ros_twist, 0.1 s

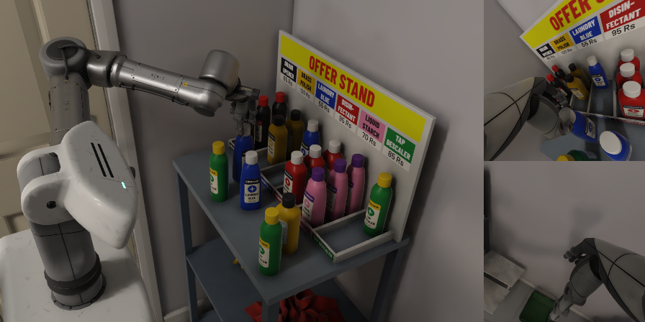R 488 -464 436, 0 0 -100, 100 0 0, 104, tips 9 -10 133, 25 112 135, 7 113 135, -11 113 131. L 538 478 206, 0 0 -100, -75 -66 0, 22, tips 15 -31 134, 25 -70 136, 6 -68 135, -11 -45 61. Base. Camera 68 -439 826, 37 73 -58, 89 -45 0

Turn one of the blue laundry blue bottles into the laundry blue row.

right_twist: {linear: {x: 0.000, y: 0.000, z: 0.000}, angular: {x: 0.00, y: 0.00, z: 0.00}}
right_gripper: {position: 0.104}
right_thumb: {thumb_x: 0.000, thumb_y: 0.000, thumb_z: 0.000}
right_index: {index_x: 0.000, index_y: 0.000, index_z: 0.000}
right_middle: {middle_x: 0.000, middle_y: 0.000, middle_z: 0.000}
right_ring: {ring_x: 0.000, ring_y: 0.000, ring_z: 0.000}
left_twist: {linear: {x: 0.000, y: 0.000, z: 0.000}, angular: {x: 0.00, y: 0.00, z: 0.00}}
left_gripper: {position: 0.007}
left_thumb: {thumb_x: 0.000, thumb_y: 0.000, thumb_z: 0.000}
left_index: {index_x: 0.000, index_y: 0.000, index_z: 0.000}
left_middle: {middle_x: 0.000, middle_y: 0.000, middle_z: 0.000}
left_ring: {ring_x: 0.000, ring_y: 0.000, ring_z: 0.000}
cmd_vel: {linear: {x: 0.000, y: 0.000}, angular: {z: 0.00}}
